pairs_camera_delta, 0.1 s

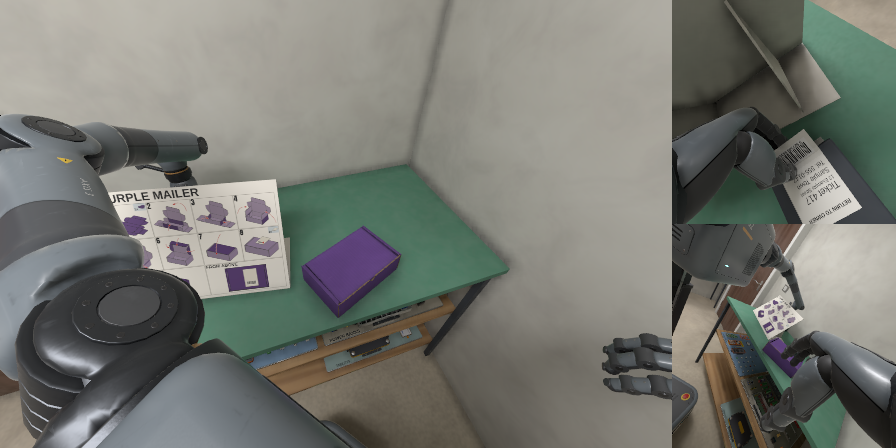R 396 221 304, -30 54 78, -79 -60 11, 85, tips 17 -4 124, 28 98 125, 6 97 125, -17 97 121. L -449 -33 782, -13 33 93, -28 -91 29, 15, tips 17 -28 124, 24 -58 125, 6 -62 125, -13 -40 67. Base. Head 32 45. Camera 618, 0 -71 -71

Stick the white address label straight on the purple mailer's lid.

R: position x=+0 y=+0 z=+0 grip=-1 thumb thumb_x=+0 thumb_y=+1 thumb_z=+0 index index_x=+0 index_y=-1 index_z=+0 middle middle_x=+0 middle_y=+0 middle_z=+0 ring ring_x=+0 ring_y=+0 ring_z=+0 | L: position x=+0 y=-1 z=-2 grip=-10 thumb thumb_x=+0 thumb_y=-6 thumb_z=+0 index index_x=-1 index_y=+7 index_z=-1 middle middle_x=+0 middle_y=+6 middle_z=+0 ring ring_x=+0 ring_y=+0 ring_z=+0 | base forward=+0 left=+0 turn_left=+0.0
